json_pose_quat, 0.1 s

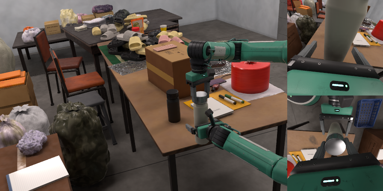R 479 -423 279, 0 0 -100, 97 24 0, 57. L 480 -436 145, 0 -98 -22, -100 0 0, 110. Camera 986 672 870, -21 -88 -42, -95 28 -11
{"right": {"position": [0.479, -0.423, 0.279], "rotation": [0.001, -0.616, -0.787, 0.002], "gripper": 0.057}, "left": {"position": [0.480, -0.436, 0.145], "rotation": [0.442, 0.552, -0.551, 0.444], "gripper": 0.110}}

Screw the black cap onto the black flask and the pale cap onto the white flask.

{"right": {"position": [0.479, -0.423, 0.280], "rotation": [0.000, -0.618, -0.786, 0.002], "gripper": 0.047}, "left": {"gripper": 0.078}}
